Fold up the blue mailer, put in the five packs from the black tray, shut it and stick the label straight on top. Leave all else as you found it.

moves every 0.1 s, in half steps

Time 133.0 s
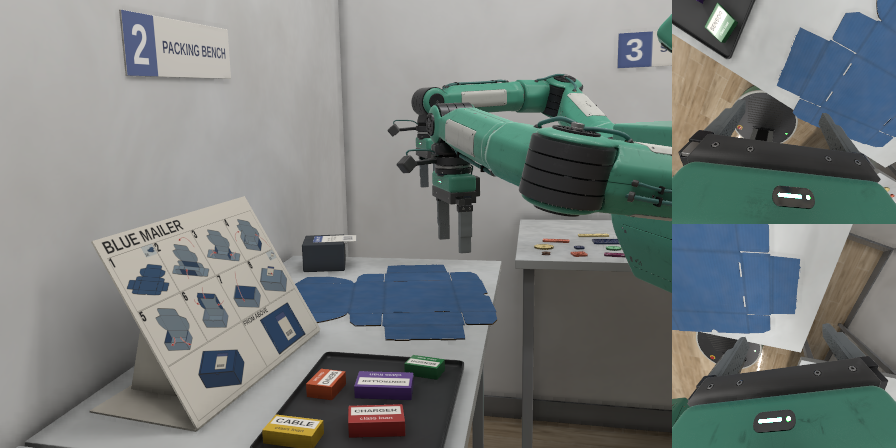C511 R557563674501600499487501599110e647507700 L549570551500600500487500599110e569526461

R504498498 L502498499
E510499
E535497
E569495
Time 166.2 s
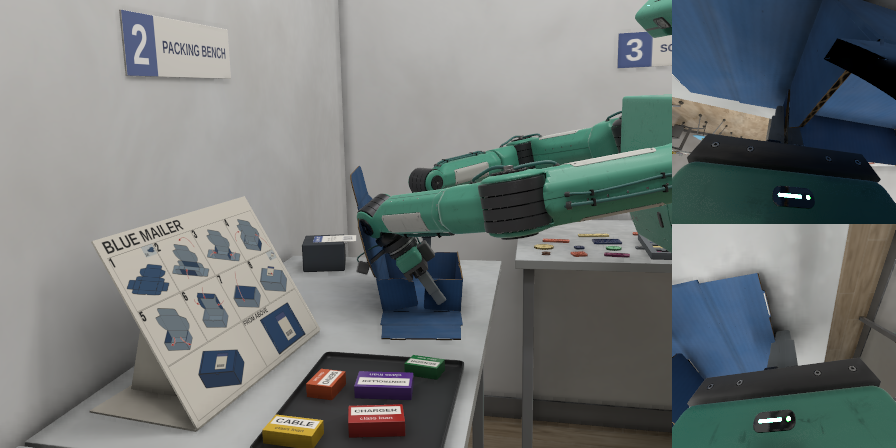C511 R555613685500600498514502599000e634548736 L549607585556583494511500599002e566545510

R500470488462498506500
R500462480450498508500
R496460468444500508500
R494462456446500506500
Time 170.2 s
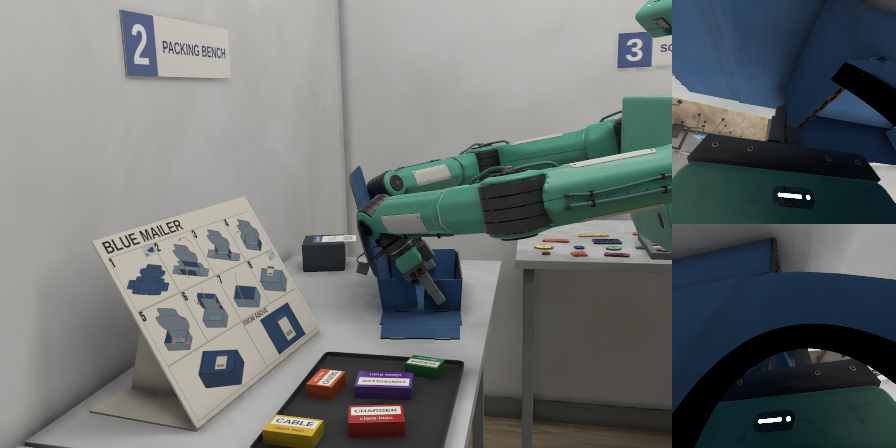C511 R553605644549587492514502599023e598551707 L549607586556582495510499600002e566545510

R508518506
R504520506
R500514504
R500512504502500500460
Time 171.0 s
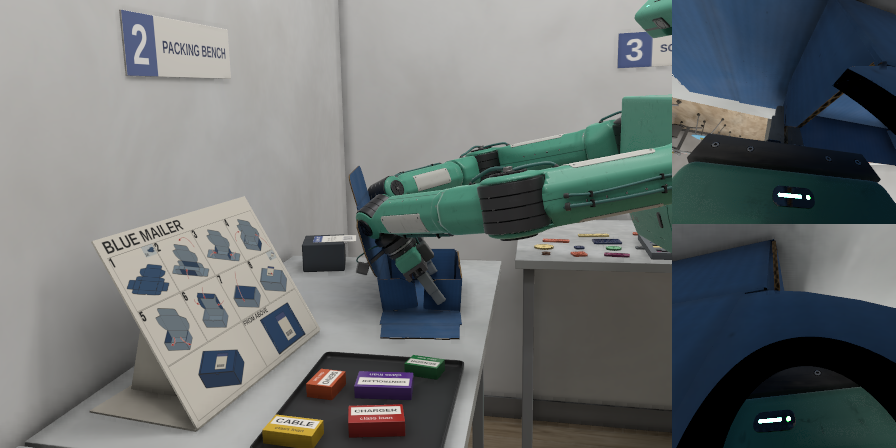C511 R554607645549587492514501599019e599552707 L549607586557582495510499600002e566545510

R500490500e496486498
R500490496e494480498
R500492494
hold
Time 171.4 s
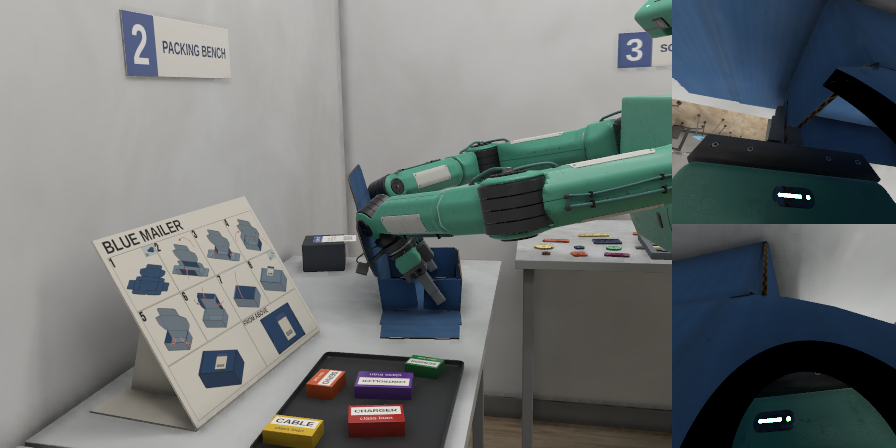C511 R554606646550587494514499599009e598549708 L549607586557582496510498599002e566545510

hold
hold
hold
R498512492496498502506 L504518494496500500506
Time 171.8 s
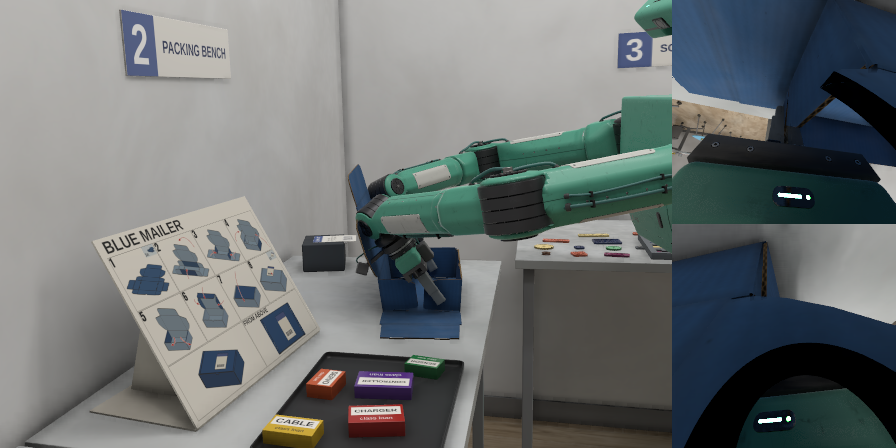C511 R554606646550587494514498599009e598549707 L549607586557582496510498599002e566545510

R498528492
R500532494498500500506
R502534496 L506518498498500498520
R502540496500500500506
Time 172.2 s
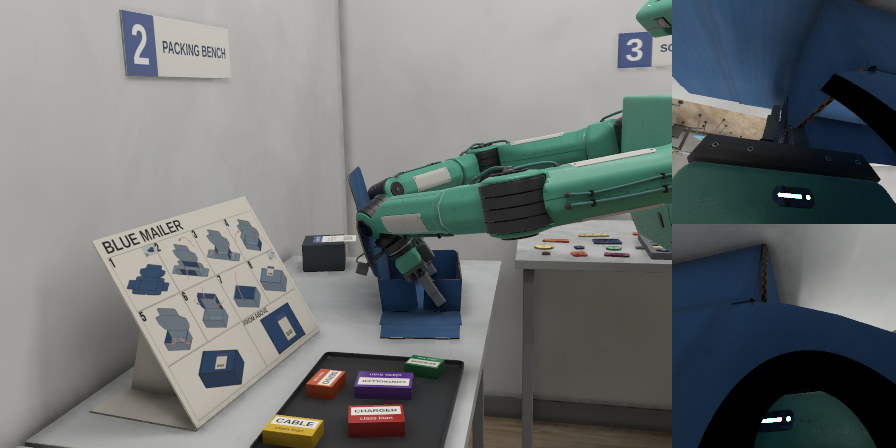C511 R554609645549587493514500599010e598550707 L549607585556582495510499599013e566545510

R502544496
hold
R508536496 L504506498498500498500
L500470498500502510500
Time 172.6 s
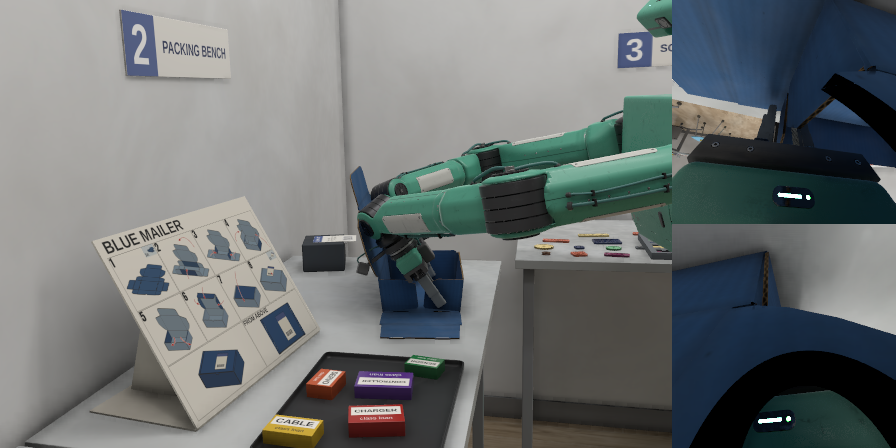C511 R553611645544590494514500599009e599551708 L549608586555583495510500600022e566545510

L492428498502506524500
L488408500504506532500e500424470
L488420496502504530500
R510528496 L482450478502502524500
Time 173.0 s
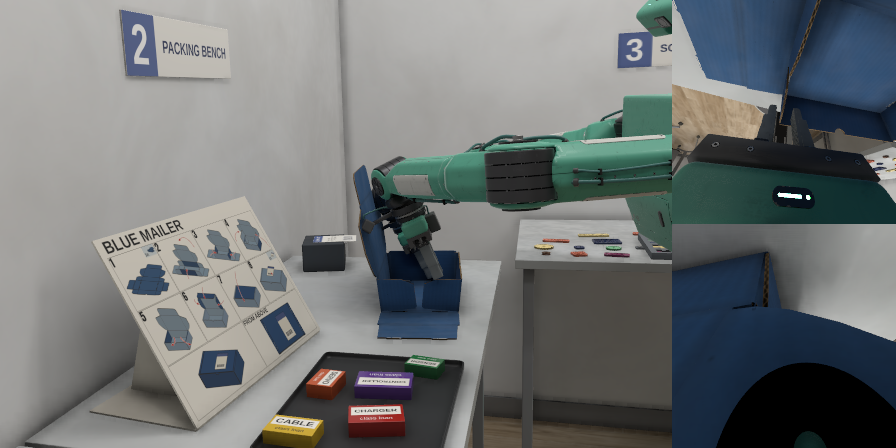C511 R553611645544590493515500599009e599551708 L547592585536593495513500599022e566532504

R510524496 L478476456502502522497
R510520496 L474498428504500524500
R510518498 L472508406504500526500
L474516396504500524497
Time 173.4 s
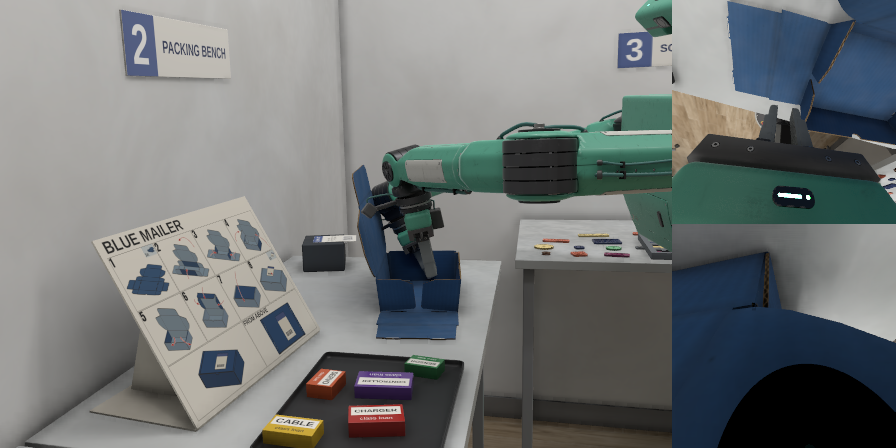C511 R553611645544590493515500599009e599551708 L542590571519598498514500599019e570528488

R510518498 L478520394502500524500
L482530398502500522497
L486542408502500518500e544510424
L490568432500500512497
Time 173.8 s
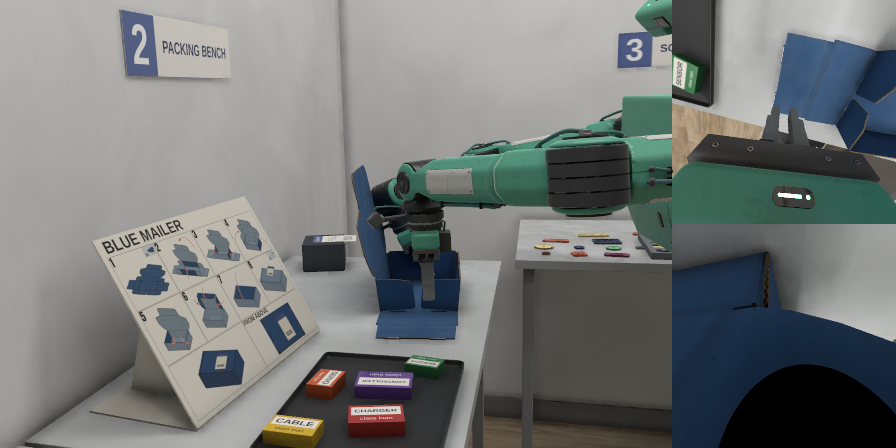C511 R553611645544590493515500599009e599551708 L537596549503600500514500599013e580530468

L494582460500500506500
L496558482500500502497
L498520494
L500500500500500500497
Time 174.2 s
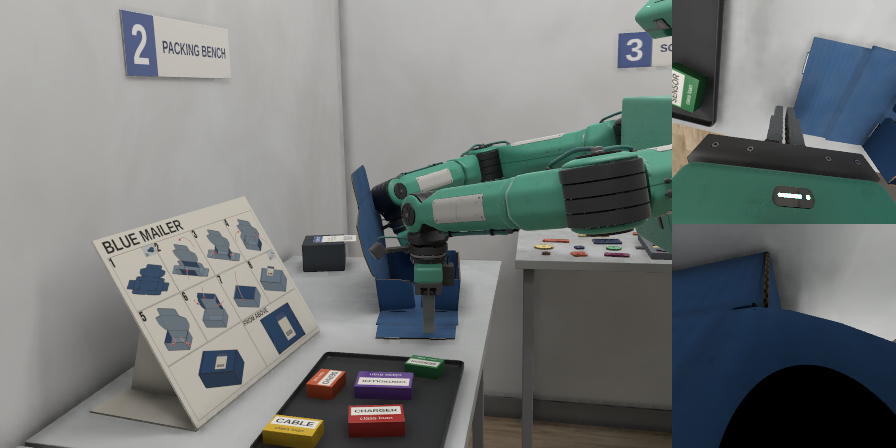C511 R553611645544589493515500599009e599551708 L536608544500600500514500599005e582535465

hold
R510518500498496486490 L498500502
L490502502500502500500
L484508504500504500500
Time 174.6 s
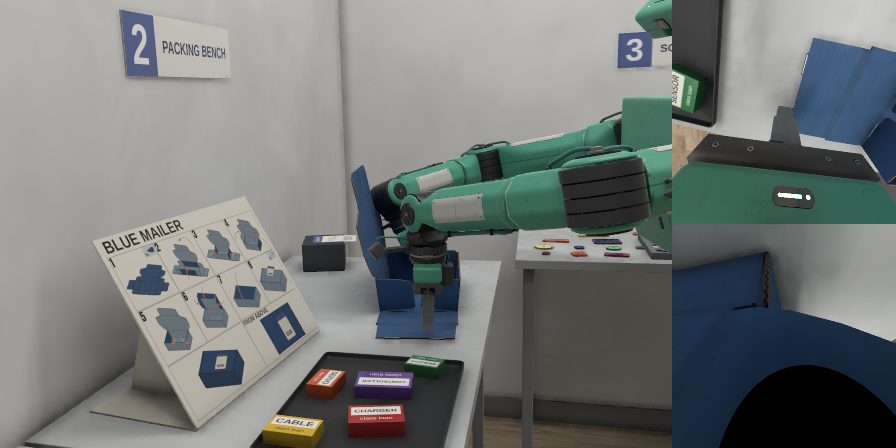C511 R553610645544589493515500599009e599551708 L536608544500600500515500599000e582535465

L486524504500504500500
L494538506
L500530512
L504510516
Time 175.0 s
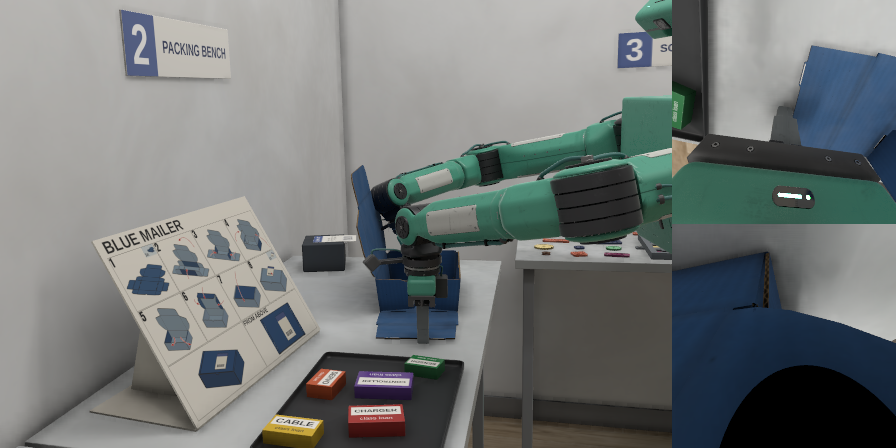C511 R553610645544589493515500599009e599551708 L534614546500600500516500599000e581538468

L504500514
L502494508
L502480508496500500500
L502464512492500502500
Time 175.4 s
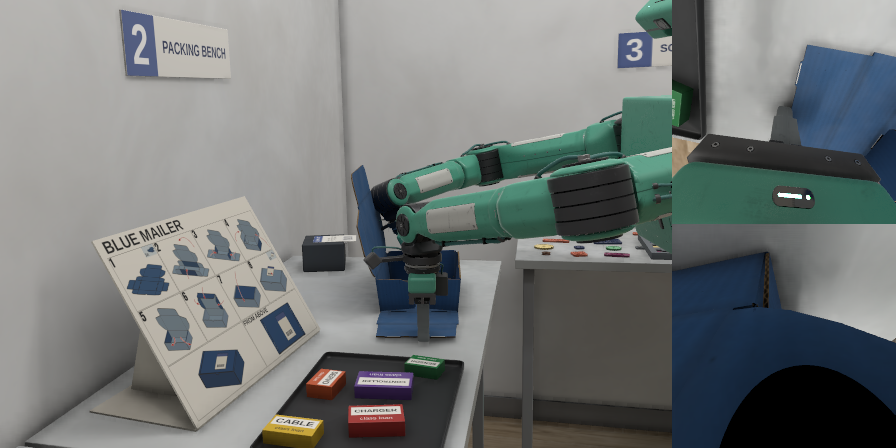C511 R553610645544589493515500599009e599551708 L534612546500600498516502599000e580537469

L502450520484500504500
L504444530476500504500
L506448538474500504500
L506462534480500504500
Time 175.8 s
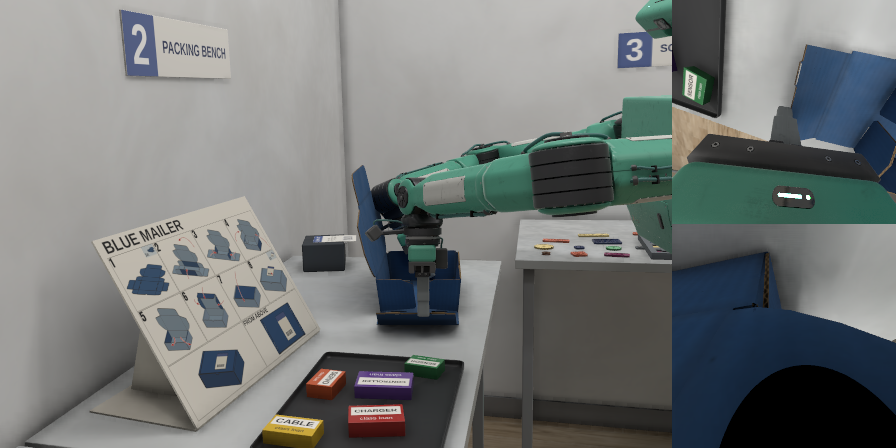C511 R553611645544590493515500599009e599551708 L535601551497598482516519597000e575529478

L498496496500500500500
L492534456522500496500e530520440
L492566454532500496500
L496576478532500496500
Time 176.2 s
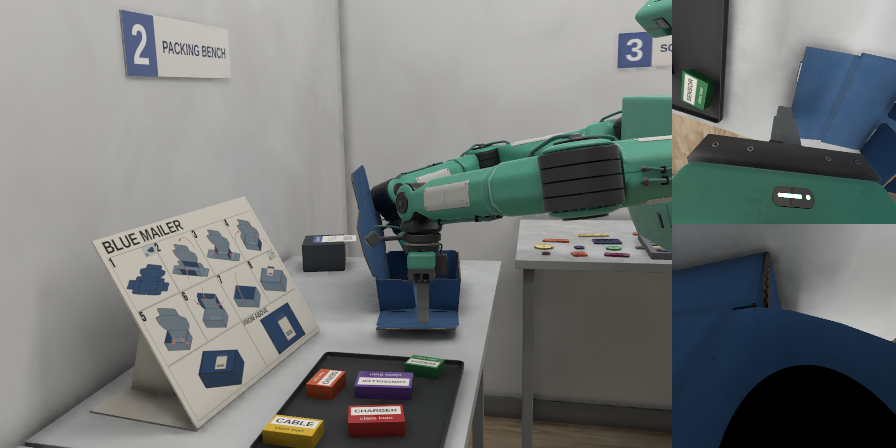C511 R553610645544589493515500599009e599551708 L534607546499600491516509598000e578532471

L500548502522500498500
L502508512514500498500
R512518500 L502482514522500496500
L502470512538500494500
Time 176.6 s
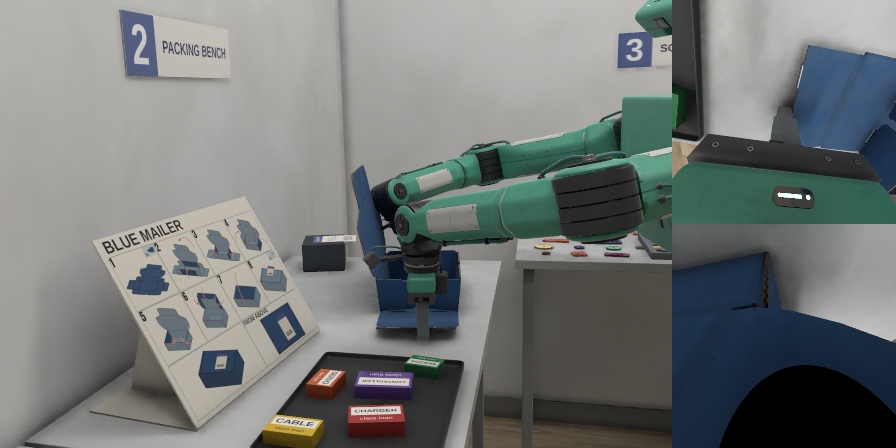C511 R553611645544589493515500599009e599551708 L534611547502600507516492598000e582538466

L504462520550500492500
L506460530556500492500
L508462542554500492500
L508468548548500492500
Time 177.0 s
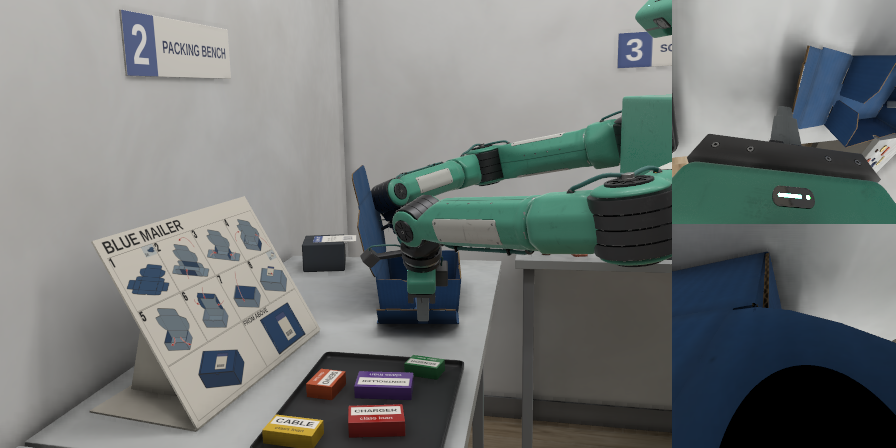C511 R553611645544590493515500599009e599551708 L535603553507589544515455588000e590543457

R510518498498498486500 L508480554538500494500
L508492552526500496500e496524510
L508506542e488510516
L506520532
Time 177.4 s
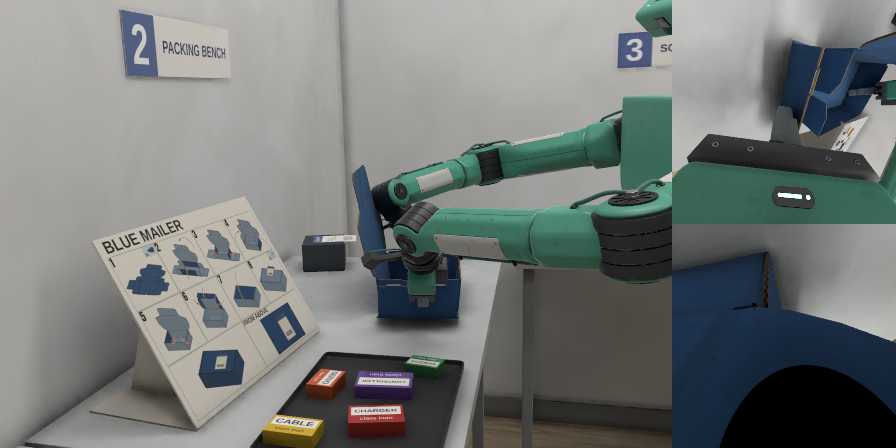C511 R553611645544590494515500599009e599551708 L537601563510578561513438577000e590548457

L504528518492502500500
L502524504486500502520
L502494506482500502500
L504464514480500502540
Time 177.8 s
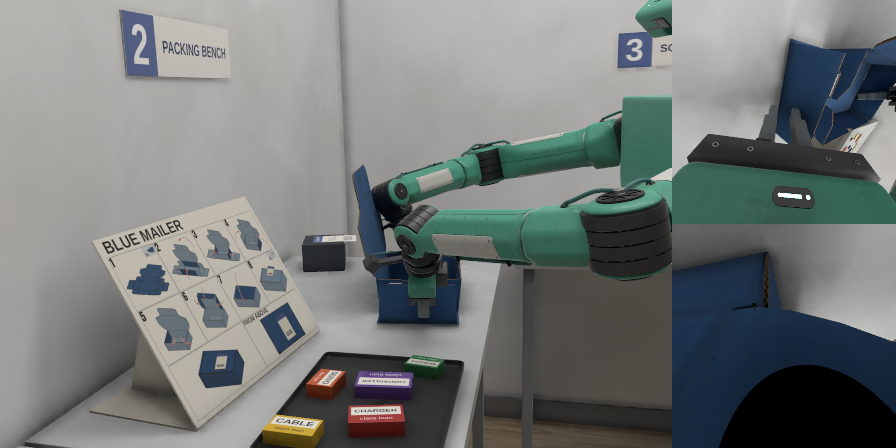C511 R553611645544590494515500599009e599551708 L537603565509583555513444582020e587546460

L504450522474500504540
L506452528468500506539
L508462538464500506500
L508472546462500506500
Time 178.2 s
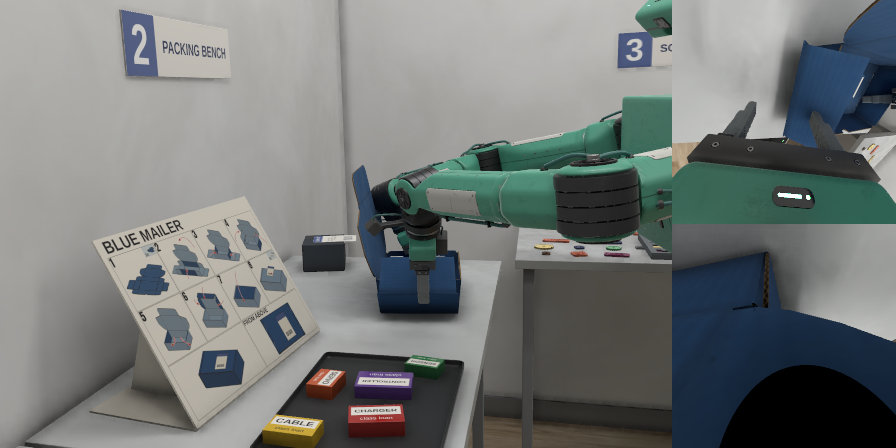C511 R553611645544590494515500599009e599551708 L538594569506592539515460590079e580536469

L508484552464500506500
L508492554466500504500
L508504550464502492500e458468606
L510516544464504480485
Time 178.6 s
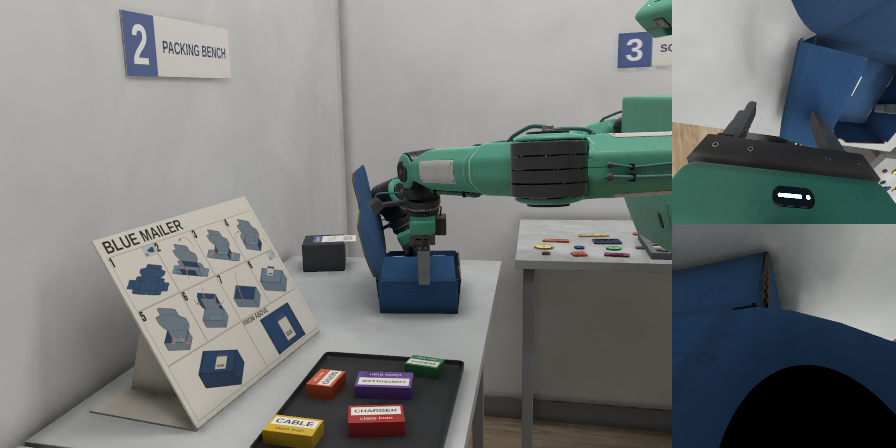C511 R553611645544590493515500599009e599551708 L540592582506599511516489598080e570528489

L510534528472502464500
L512548512480502452478
L514552502486502450500
L516554494490500454495
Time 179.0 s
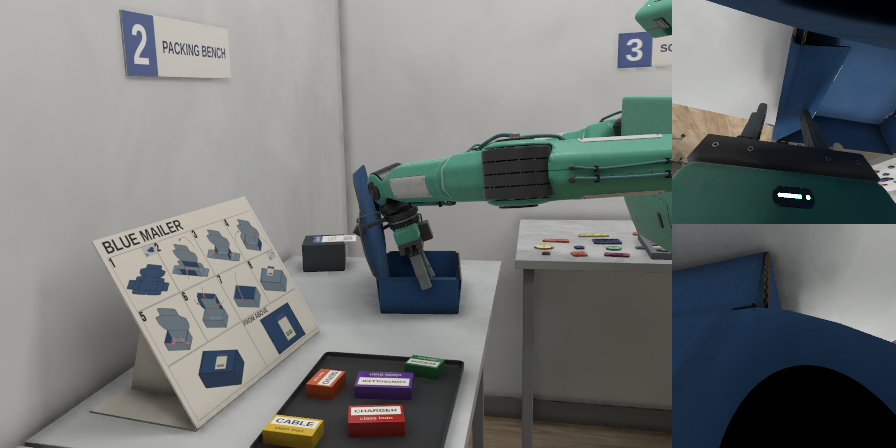C511 R553611645544590494515500599009e599551708 L542599586536593494517500599050e565534508

L516548496494500470500
L512536498496500486460
L508520500498500496460
L502506498500500500476
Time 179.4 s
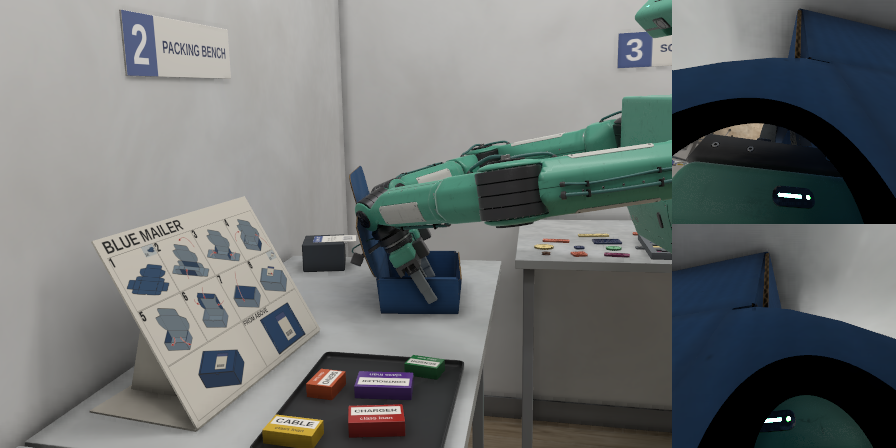C511 R553611645544590494515500599009e599551708 L545606586549587492517500599014e565541512

L500500496
L500498502
L500496502
L500494502
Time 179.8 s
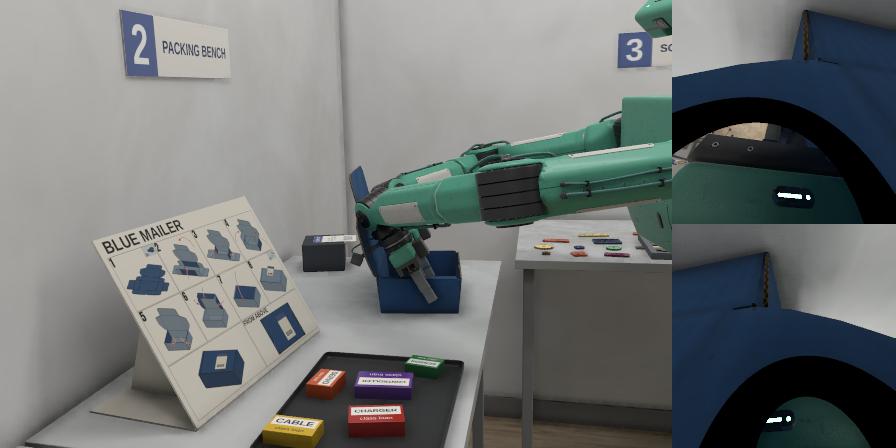C511 R552611645544590494514500599009e599551708 L545606586550586492517500599009e565541512

hold
hold
hold
L500512502502500502506
L500526502
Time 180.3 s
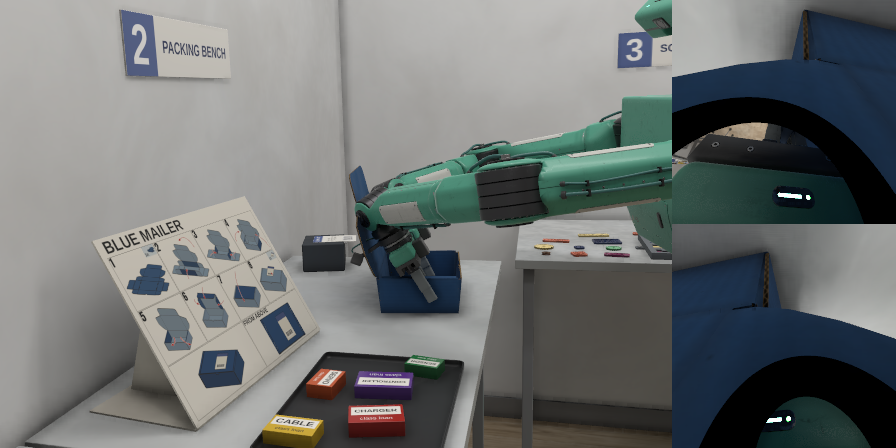C511 R552611645544590494514500599009e599551708 L545606586549586491516500599009e565541512

L500534502
L500542500
L500550500
L502552500502500498506
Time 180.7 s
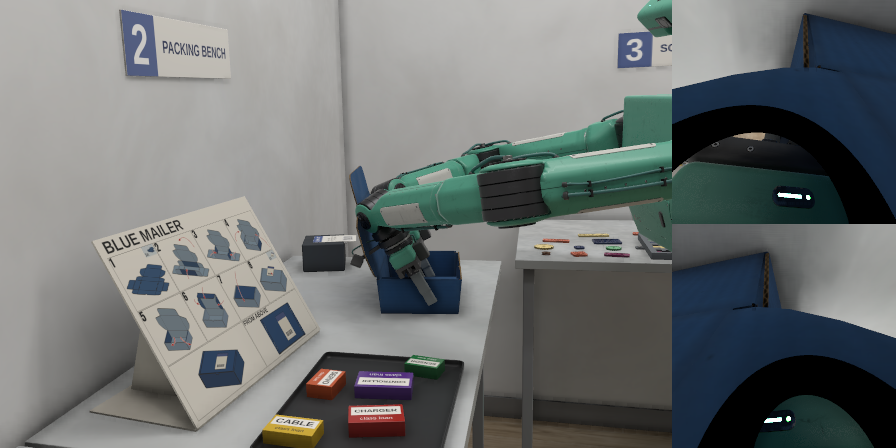C511 R553611645544590494515500599009e599551707 L544608586548587491516501599009e565542513

L504544502
L506536500500500494506
hold
hold
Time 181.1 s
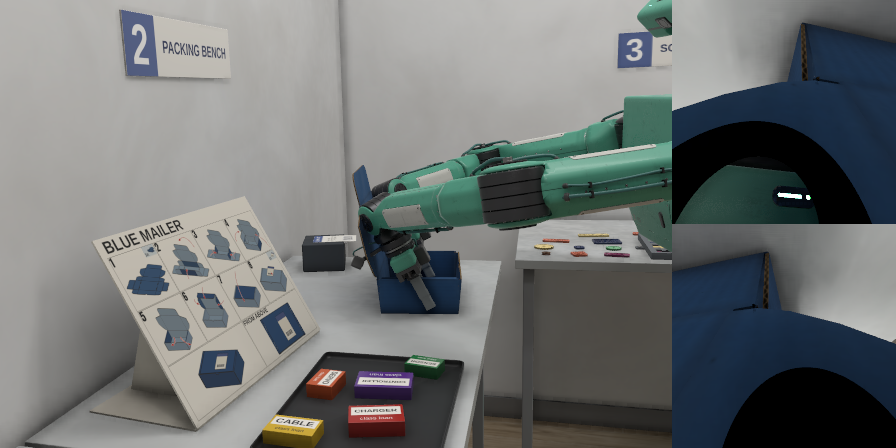C511 R553611645544590494515500599009e599551708 L544610586545589492517501599009e565542512

hold
hold
hold
R510526500498502486519 L510532500500500488519
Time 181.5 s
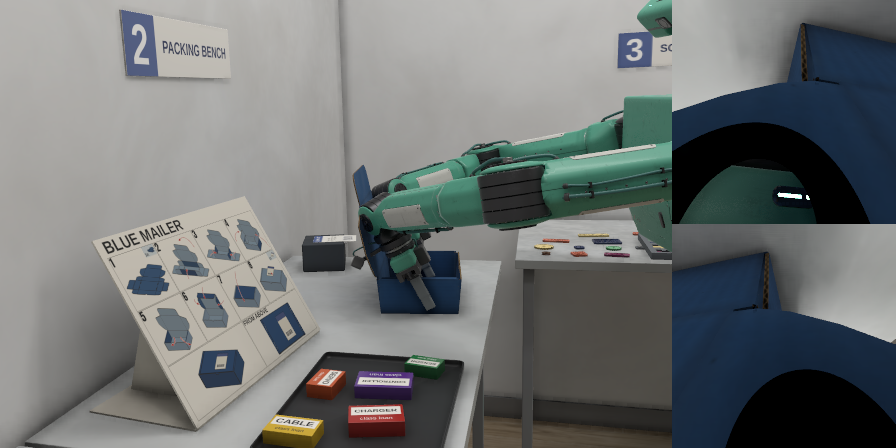C511 R553611645544590494515500599009e599551708 L544610586544589492517500599009e565542512

R510534500498504486500 L508536500
R510536502
R512528502498500488500 L512526498496500490500
R518492502502500506500 L518488496498500508500
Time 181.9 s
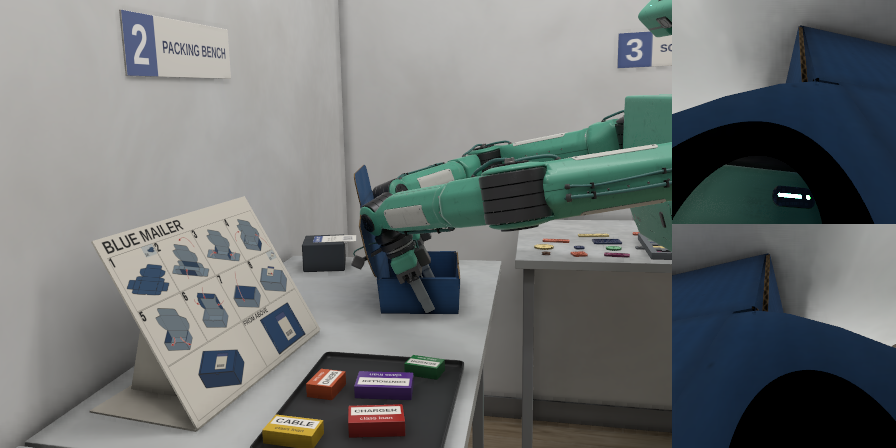C511 R552611644542591493516501599028e599552708 L543611586542591494516499599028e565542511

R526448502506500528500e530462544 L526442494502500532500e502438442
R524406498508500542500e534442550 L522394494508500548500e508410438
R516390498508502548522 L514380494510500550540e514412444
R506412504506502540500 L502414490506500538540e514440458
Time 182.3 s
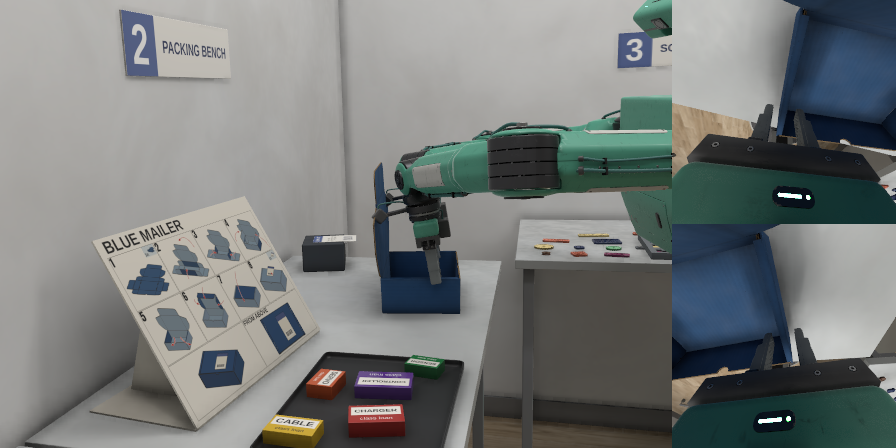C511 R556596645513599498517500599042e607541718 L547593586511599498516500599043e567526498

R498436516504502528500 L490450476504500524535e512466468
R498458540502506520500 L476482444502500510500e518486446
R504470564502510516500 L468500408
R508472586502514516500 L464508386500498500500
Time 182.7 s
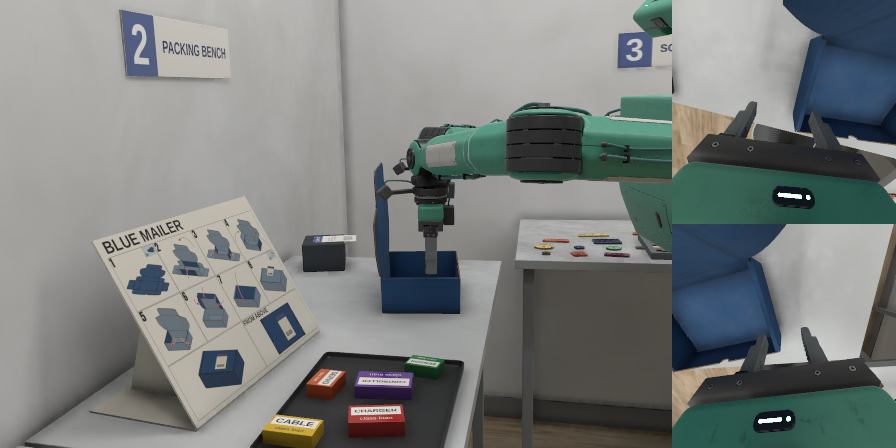C511 R555586651497600500520501598050e615536726 L543587577500600500516500599078e572521486

R508474598502516516500 L462510380
R506474604502516516500 L459512376500498500500
R506476598502514514500 L457512376e540510430
R506486560502508508500 L460512380500498500500e540506438
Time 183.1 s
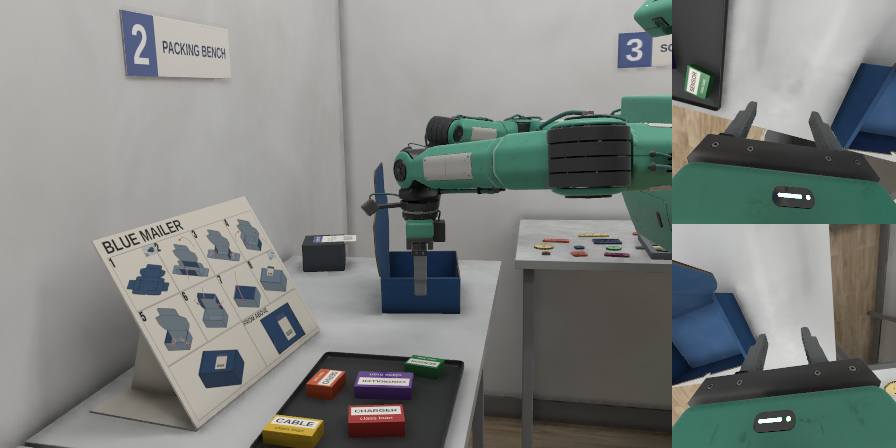C511 R557580674484599503532503595050e633534737 L533590548500600501515499599078e581524468

L458510378
R500498498500500500500 L458512376498498500500
L458512376498496500500
R502500500 L460510378
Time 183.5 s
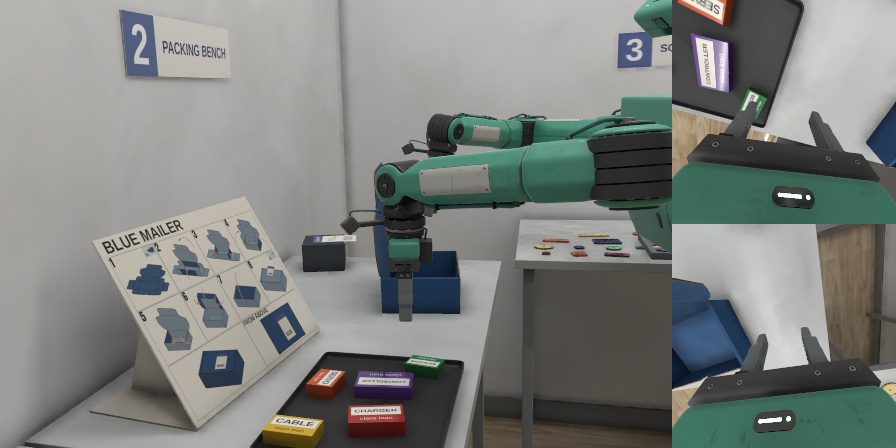C511 R557579677483598503533503594050e635534738 L523592521500600500513500599078e589526456

L460510378e528504470
L459510378500498502500
L462508386
L478506430498498500500
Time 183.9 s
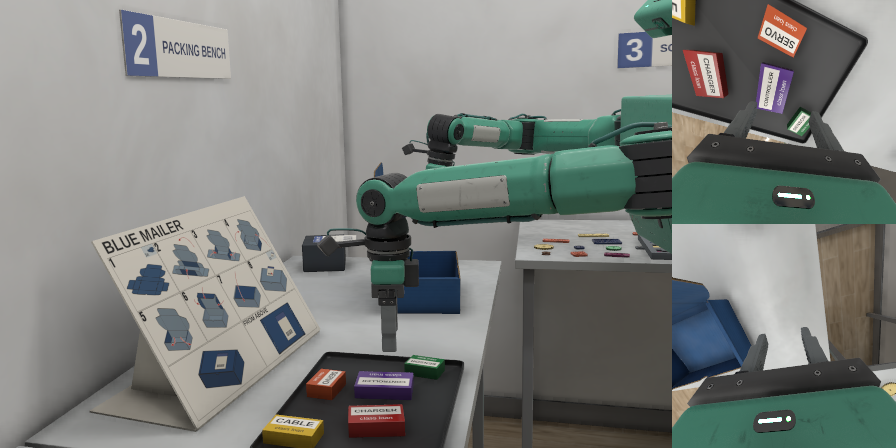C511 R557579677483598503533503594050e635534738 L515594499500600501512499599078e595527450

L494502478
hold
hold
hold
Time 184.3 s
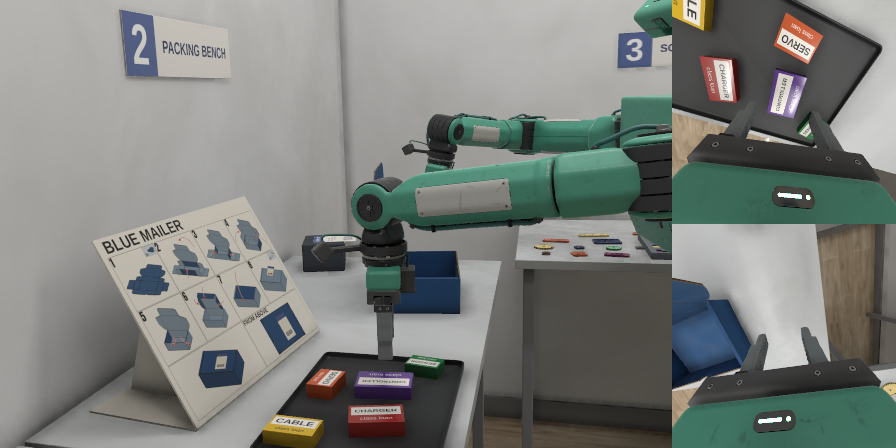C511 R557579677483598503533503594050e635534738 L513595493500600500511500599078e595528450

hold
hold
R504498500 L502498500
hold
hold
